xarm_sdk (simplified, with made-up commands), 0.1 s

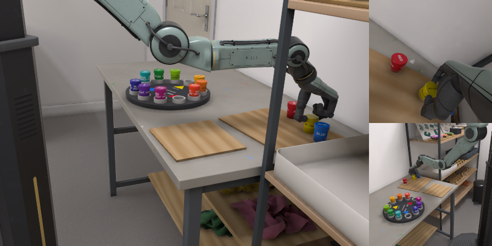R 567 -571 844, 0 0 -100, 77 -63 0, 21, tips 22 28 128, 23 84 129, 8 53 85, -13 48 76. Base. Camera -564 -766 1273, 80 46 -39, 51 -86 3
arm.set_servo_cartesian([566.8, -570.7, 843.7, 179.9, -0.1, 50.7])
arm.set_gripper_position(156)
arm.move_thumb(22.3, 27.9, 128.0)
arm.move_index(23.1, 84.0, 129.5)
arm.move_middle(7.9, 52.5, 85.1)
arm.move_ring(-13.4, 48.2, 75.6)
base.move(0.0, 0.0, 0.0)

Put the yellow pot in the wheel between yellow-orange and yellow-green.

arm.set_servo_cartesian([577.1, -542.8, 856.5, 179.9, -0.1, 52.2])
arm.set_gripper_position(44)
arm.move_thumb(23.3, 37.9, 126.0)
arm.move_index(24.7, 74.0, 126.6)
arm.move_middle(7.9, 52.5, 82.0)
arm.move_ring(-13.3, 48.1, 72.6)
base.move(-0.1, 0.0, 0.0)
